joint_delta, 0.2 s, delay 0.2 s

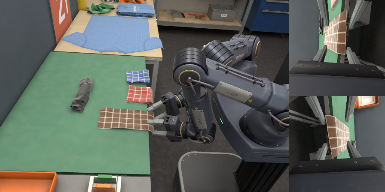R joints -51 93 -34 127 12 -86 -54, 452 -29 751, 86 37 -35, 38 0 93, 58. L joints -12 78 -11 128 -10 -89 -95, 453 52 752, 86 -38 -35, -38 0 -93, 58. Torso joints 475. Base. Camera 547 726 1443, -5 -79 -61, -100 1 7

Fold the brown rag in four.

R491485499518498499501500 L495485501516503499499500 B500500500
